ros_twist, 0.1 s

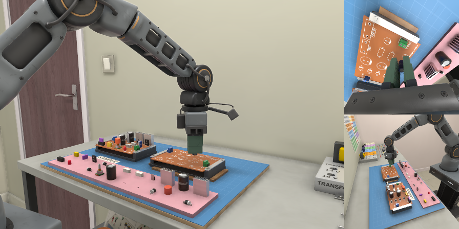R 519 -233 92, -1 0 -100, -89 -46 1, 11. Base. Camera -141 -496 306, 88 44 -17, 44 -90 -1

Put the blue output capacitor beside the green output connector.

twist: {linear: {x: 0.086, y: -0.054, z: -0.033}, angular: {x: 0.03, y: -0.02, z: -1.40}}
gripper: {position: 0.000}
cmd_vel: {linear: {x: 0.000, y: 0.000}, angular: {z: 0.00}}
